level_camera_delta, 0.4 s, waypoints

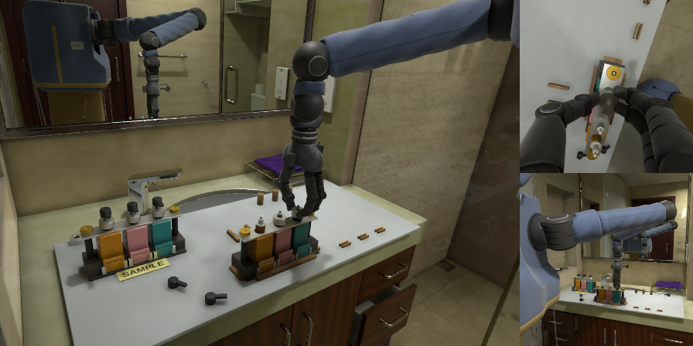R 122 395 779, 1 100 -2, 70 -2 -72, 20, tips 0 -21 175, 15 19 177, -15 22 178. Base. Camera 1348, 2 37 93, 100 -6 0

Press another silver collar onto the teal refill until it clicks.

R500511500500501500485t500527487i500480492m500474489 B500500500
